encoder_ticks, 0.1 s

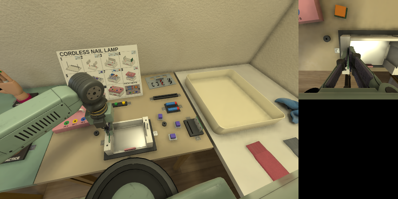R joints -86 101 75 141 72 91 -49, 510 68 83, 0 1 -100, -14 -99 -1, 3. Torso joints 619. Base. Camera 230 -25 546, 63 -21 -75, -31 -95 0
1069,3200,2904,3657,2867,3080,1491,3,619,0,0,2048

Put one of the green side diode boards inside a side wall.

1069,3200,2904,3657,2867,3080,1491,13,619,0,0,2048
